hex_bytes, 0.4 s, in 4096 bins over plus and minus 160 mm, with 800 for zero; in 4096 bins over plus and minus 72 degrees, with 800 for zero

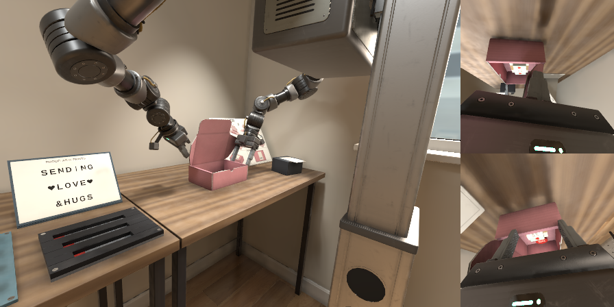R 59 218 973, -31 90 -32, 73 0 -69, 81. L -166 168 819, 31 76 57, -71 -21 67, 0. Base. Camera 299, 1 19 98, 100 -5 0

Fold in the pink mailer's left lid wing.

80080080080080080044D67878E8B079D786855FFF800800800
